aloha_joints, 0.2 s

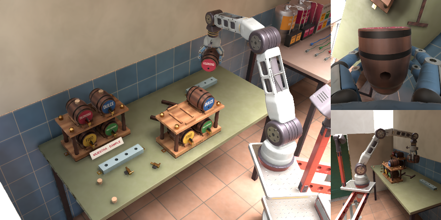R joints 65 27 75 0 78 -46, 554 -549 335, 0 0 -100, 94 -33 0, 95, tips 18 -56 148, 18 55 147, -18 55 147, -18 -56 147. Torso joints 366. Base. Camera 925 1134 1329, -5 -78 -63, -100 6 0
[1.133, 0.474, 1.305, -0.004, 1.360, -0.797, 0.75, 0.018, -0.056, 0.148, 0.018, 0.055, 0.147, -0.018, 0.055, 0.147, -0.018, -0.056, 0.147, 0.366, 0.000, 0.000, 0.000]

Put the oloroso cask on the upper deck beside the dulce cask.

[1.093, 0.446, 1.308, 0.005, 1.384, -0.584, 0.63, 0.018, -0.028, 0.147, 0.018, 0.011, 0.141, -0.018, 0.010, 0.141, -0.018, -0.008, 0.140, 0.366, 0.000, 0.000, 0.000]
